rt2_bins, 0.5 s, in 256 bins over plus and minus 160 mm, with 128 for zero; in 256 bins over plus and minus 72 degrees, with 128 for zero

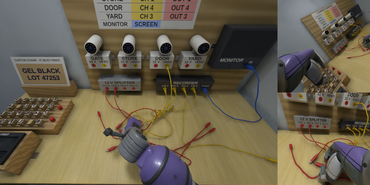R 458 65 12, 18 41 -89, 92 -40 0, 12, tips 18 27 106, 18 66 107, 6 43 74, -10 40 66. L 381 460 222, 35 -14 -93, -86 35 -38, 17, tips 15 -24 124, 16 -69 125, 6 -43 74, -10 -40 66. Base. Head 0 43. Camera 178 0 514, 74 0 -68, 0 -100 0

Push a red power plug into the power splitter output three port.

0 129 131 122 128 128 128 221 128 128 128 128 128 128 128 128 128 128 128 128 128 128 128 128 128 128 210 128 128 128 128 128 128 128 128 128 128 128 128 128 128 128 128 128
